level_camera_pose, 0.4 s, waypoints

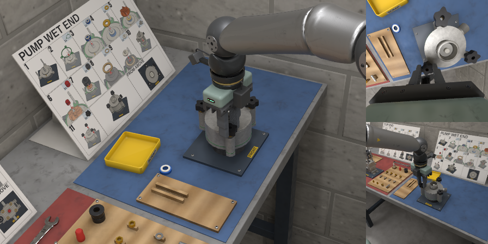R 44 735 889, 0 100 0, 64 0 77, 28. Camera 1714, -5 62 78, 100 8 0
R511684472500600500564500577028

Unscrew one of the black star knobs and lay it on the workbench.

R511684472500600500481500598000
